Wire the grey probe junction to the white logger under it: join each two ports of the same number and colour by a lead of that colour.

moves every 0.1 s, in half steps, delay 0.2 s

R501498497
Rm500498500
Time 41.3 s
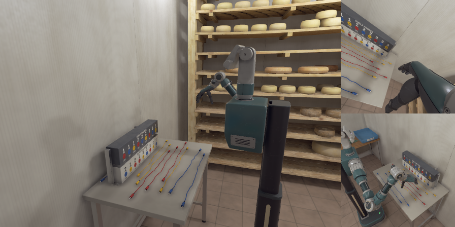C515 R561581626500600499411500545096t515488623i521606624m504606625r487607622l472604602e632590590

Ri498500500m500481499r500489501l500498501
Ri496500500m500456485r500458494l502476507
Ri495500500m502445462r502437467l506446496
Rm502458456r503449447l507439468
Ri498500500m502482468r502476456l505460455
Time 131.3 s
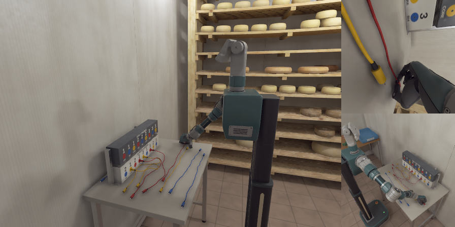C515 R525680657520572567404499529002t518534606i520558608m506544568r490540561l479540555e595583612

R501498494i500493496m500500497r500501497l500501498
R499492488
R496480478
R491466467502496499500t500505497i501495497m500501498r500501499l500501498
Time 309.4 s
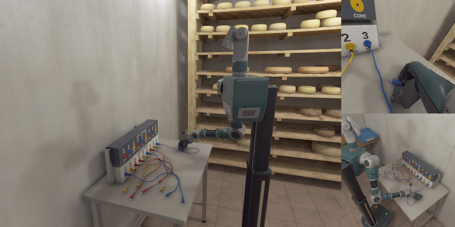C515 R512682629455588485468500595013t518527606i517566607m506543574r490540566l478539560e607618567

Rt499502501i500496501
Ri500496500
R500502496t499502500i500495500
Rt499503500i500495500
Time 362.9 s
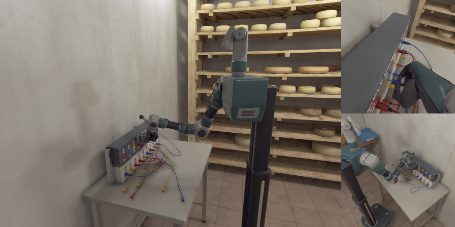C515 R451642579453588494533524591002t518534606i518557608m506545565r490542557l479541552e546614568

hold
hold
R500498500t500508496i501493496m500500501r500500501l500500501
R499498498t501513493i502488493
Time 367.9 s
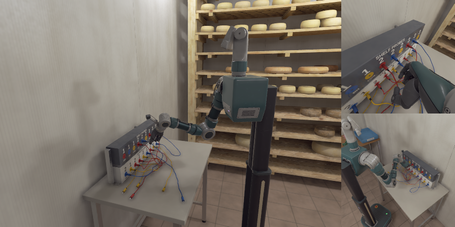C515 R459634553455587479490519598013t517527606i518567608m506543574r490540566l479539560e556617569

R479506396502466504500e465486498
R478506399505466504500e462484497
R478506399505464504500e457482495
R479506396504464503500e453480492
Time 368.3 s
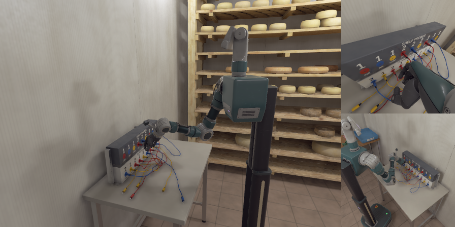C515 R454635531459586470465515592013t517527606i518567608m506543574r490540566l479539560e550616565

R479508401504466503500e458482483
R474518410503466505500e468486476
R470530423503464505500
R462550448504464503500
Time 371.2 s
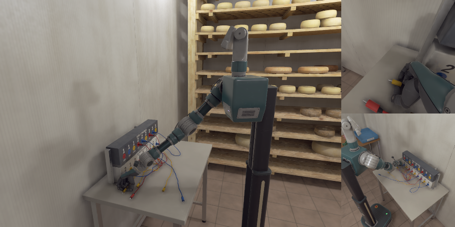C515 R428681495488588454403500524013t517527606i518567607m506543574r490540566l479539560e523599546

Rt500502501i501496501
R507502501t500502500i501495500
Rt499503500i500495500
Rt499503500i500495500
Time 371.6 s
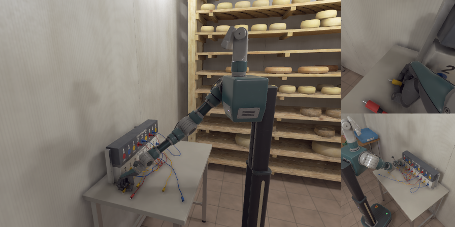C515 R428681495489588454403500524006t518531606i518561608m506543574r490540566l479539560e522599546

Rt500499500i499500500
R504502500t500502498i501498498m500500499r500500499l500500499
Rt500505497i501495497m500500497r500500497l500500497
Rt500507497i501494497l501500497
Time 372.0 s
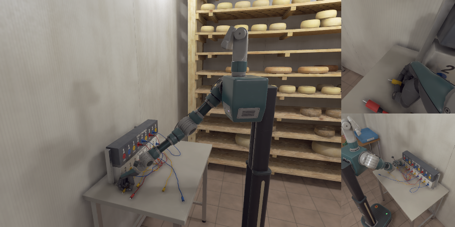C515 R429681495489588454403500524002t518533607i518558608m506543574r490540566l479539560e523600546

Rt500504498i501495498m500500497r500500497
Rt500506498i501494498m500500497r500500497l501501497
Ri501493497m500500497r500500497
Rt500507497m500500497r500500497
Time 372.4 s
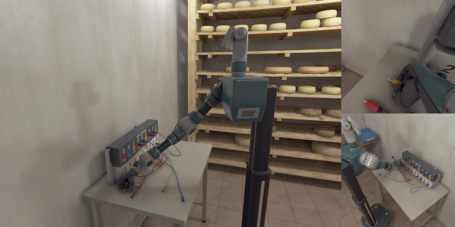C515 R429681495489588454403500524001t518534605i519557607m506543571r490540563l479539557e523600546

Ri501493497m500500497r500500497l500500498
R504500500
R506494504m500500497r500501498l500501498
R509488509
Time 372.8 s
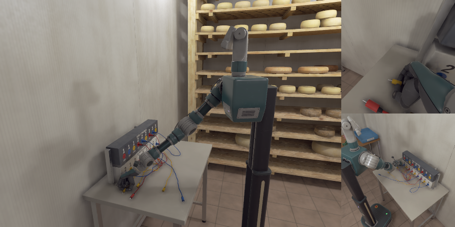C515 R429681495489588454403500524001t518534606i519557607m506543567r491540560l479540554e523600546

R514476518500502500500t501506497m500501497r499501498l500501499
R523466528500504500500t501503498i501496498r499501499l500501499
R542466539497510499500t501502499i501497499m500501499r499502499
R560470548497518499500t500503499i501496499m500500501
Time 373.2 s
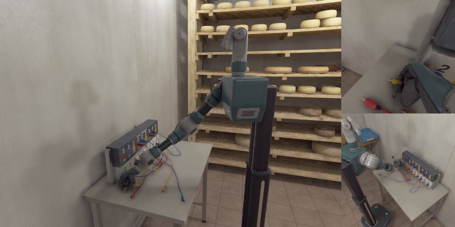C515 R430679497489588455403500525001t518534606i519557608m506544564r490541558l479541552e525602552

R575474554497524499500i501495498
R583476557496528497500t500506498i501493497m500501500e582532568
R586478559495530498500t500507497i501493496e584526563
R586478559495530498500i501492496r500501499
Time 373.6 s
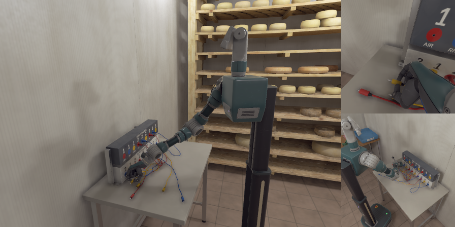C515 R441672507484588455407501537002t518534606i519557608m506544564r490542557l478542551e538609568

R586480559496528497500t501508496m500500499
R586480559496528497500
R586480559496530497500
R584480558496530497500e578498539
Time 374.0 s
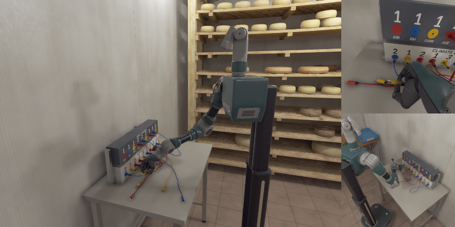C515 R458668521476587456417504556002t518534606i519556608m506545563r490543556l478542551e556614580

R573478564495530498500e568492541
R560478573495530498500e561486541
R543478584496530497500e550482540
R528476591496530497500
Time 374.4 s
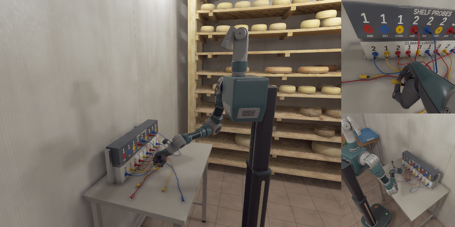C515 R474663535468586460431508572002t518534606i519556608m506545563r490543556l478542551e573614588

R518474596496530497500
R516474597496530497500t500506498i501494497
R516474597496530497500t500504499i501496498e524472542
R516474597496530497500m500500501r500500501l500500501
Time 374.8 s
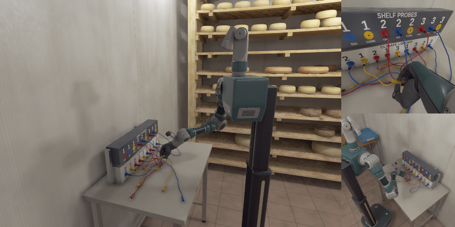C515 R481658554461585465449511585002t518534606i519556608m506545563r490543556l478542551e582610596

R514472598496530497500m500499502
R514474598496530497500
R516474597496530497500e518468536
R516474597496530497500
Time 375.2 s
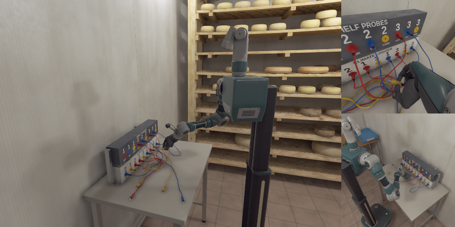C515 R483653576456585471469515594002t517534607i519556608m506545563r490543557l478542552e587605604

R514472598495530498500
R514472598496530497500e513472525
R514472598496530497500e511472526
R514474598496530497500e506476521
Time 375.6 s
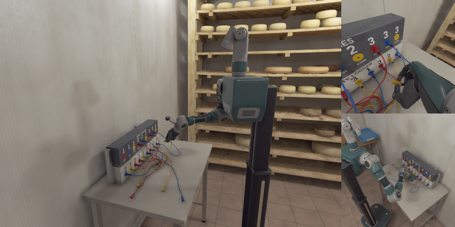C515 R486648597452585478490519598002t517534607i519556608m506544564r490543557l478542552e591599610

R512476595496530497500e502480517
R505476589497530499500e491486513
R490484573497528499500
R474494554496524497500
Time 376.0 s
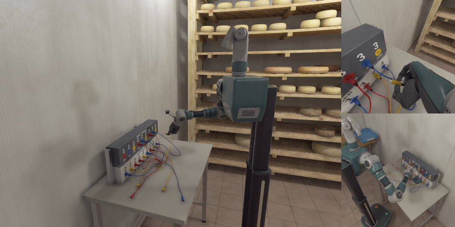C515 R489643619450585486511522597002t517534607i519556608m506544564r490543557l478542552e592594614

R462500535499518498500
R456504520499512498500
R467506510500506500500
R482502505
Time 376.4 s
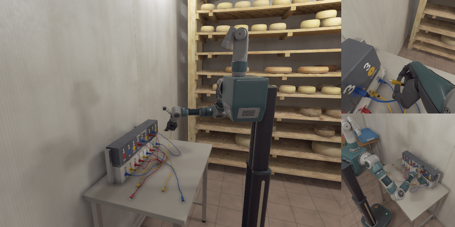C515 R484641632449586493528524593002t517534607i519556608m506544564r490543557l478542552e584595614

R495500503
hold
hold
hold
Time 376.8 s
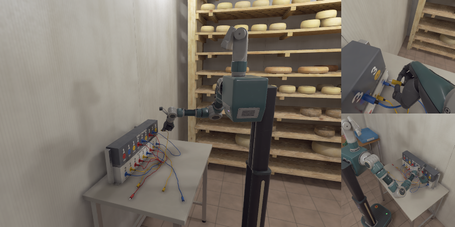C515 R479642633449586494531524592002t517534607i519556608m506544564r490543557l478542552e579596613

hold
R501498497
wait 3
R494500501498504496500
R487500505499508494500
R480498506499508494500
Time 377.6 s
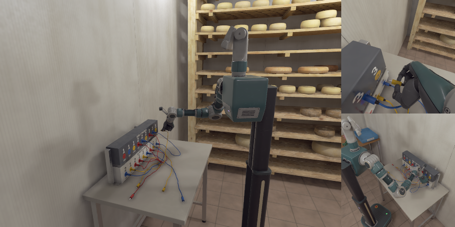C515 R478642633449586494530524592002t517534607i519556608m506544564r490543557l478542552e578596613

R480498506499506494500
R480498506498506496500
R483498506499504498500
R488498504
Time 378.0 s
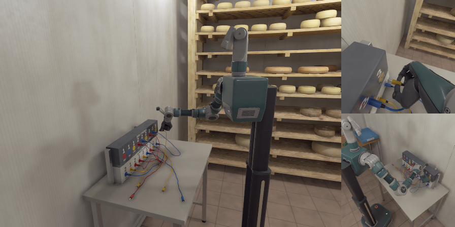C515 R474643635453588496536524590002t517534607i519556608m506544564r490543557l478542552e572597612

R493496504e488492504
R494496501
R494498501
R496500500
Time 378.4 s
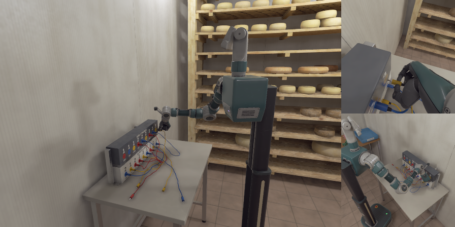C515 R471643636453588496538524589002t517534607i519556608m506544564r490543557l478542552e568596611

R496498500
hold
hold
hold
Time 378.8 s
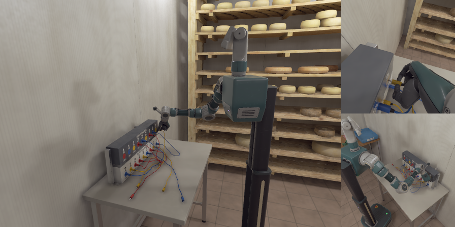C515 R470643637453588496538524589002t517534607i519556608m506544564r490543557l478542552e566596611

R502498499
Rt501505497i501495497m500500501r500499501l501499501
Rt501510495i501491495
Rt502515492i502486492
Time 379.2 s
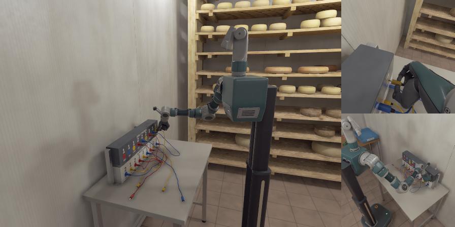C515 R469643637453588496538524590002t517534607i519556608m506544564r490543557l478542552e566596611

R499496498t502516491i503485491m500501499r500501499l500501499
Rm500501498
R497496499t502516491r500501498
R495498498t502517490i503485490l500500499
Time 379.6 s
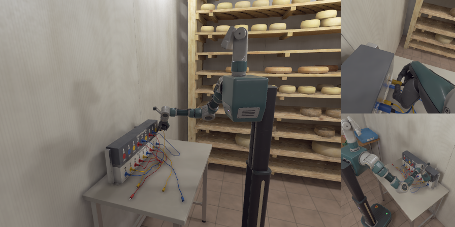C515 R469643637453588496538524589001t517534606i519556608m506545565r490542558l478541552e566596611

R491498500t503519489i504483488
R488496499t504522486i505480485
R488496499500500500500t504525484i505478483
R487496502t505527481i506475480
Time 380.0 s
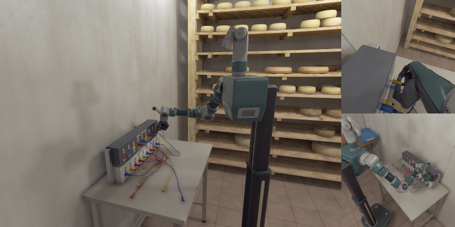C515 R468643637453588496538524589001t517534606i519556608m507545563r490543556l478542551e564596610

R486496503t505529478i507473477m500500499
R486498503t506530477i507472475
R487498502
hold
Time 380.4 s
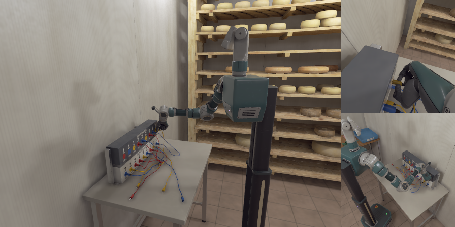C515 R466643637454589496538524589000t516536606i518556608m507545563r490543556l478542551e562596610

hold
R487498500
R482498500
R481498498
hold
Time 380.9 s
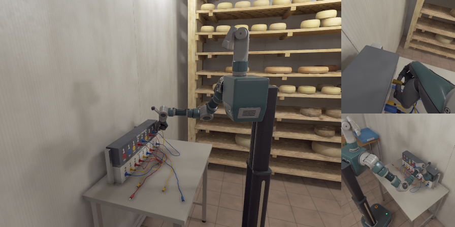C515 R466643637454589496538524589000t516536606i518557608m507545562r490543556l478542551e561596609

R494498501
R503498501t506522484i506476482
R503498501t502508495i502490495
Rt499500500i500500501
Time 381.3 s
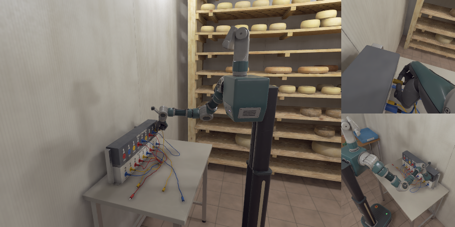C515 R466643637454589496538524589000t515538605i518558608m507545562r490543556l478542551e561596609

Rt500499499i500501500
Rt500499499i500502500
Rt501498499i500502499
Rt500495501i499505500m500499502r500499501l500499501
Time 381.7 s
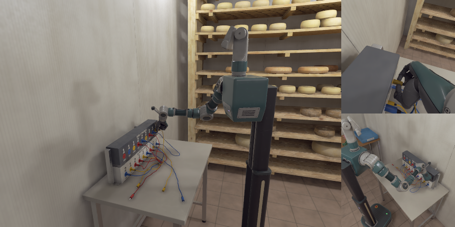C515 R466642637453588496538524589002t514535606i518559609m507545562r490543556l478542551e562596610

Rt502495501i499504499m500499506r500498504
Rt502498501r500499503l501498505
Ri500500499m500500506r500499507l501499504
Rt501497500i500503500m500500506r500499505l501498504
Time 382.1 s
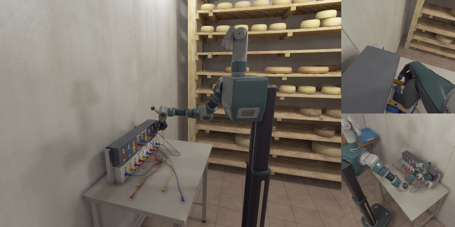C515 R465643637454588496538524589008t515531606i518563608m507544565r490542558l478541552e562596610

R507494496m500500505r500499505l500500504
R511488495
R521478492500498500500m500500502r500500502l500500502
R529470487500496500500
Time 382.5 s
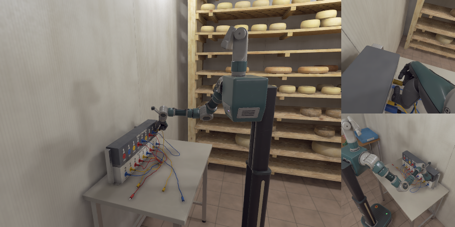C515 R466643637454588496538524589010t517529606i518565608m507544572r490540564l479539556e562596610

R545468482501490502500l501500501e549484526
R557470475503484501500
R558476464504476503500
R548484449504472503500
